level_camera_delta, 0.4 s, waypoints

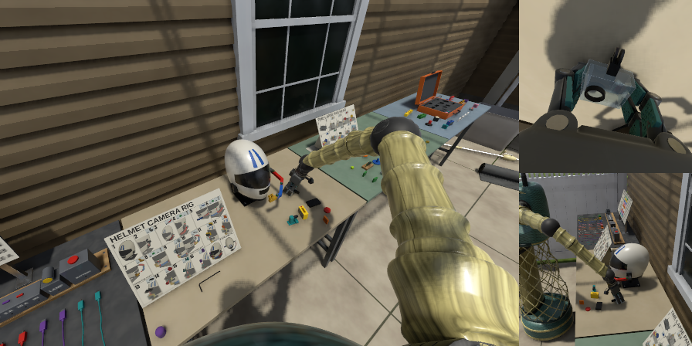R 182 836 857, -25 95 19, -59 1 -80, 66. Base. Head -15 40. Camera 1684, 0 64 76, 100 0 0

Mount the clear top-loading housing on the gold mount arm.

R528463551479542494493 B500500500
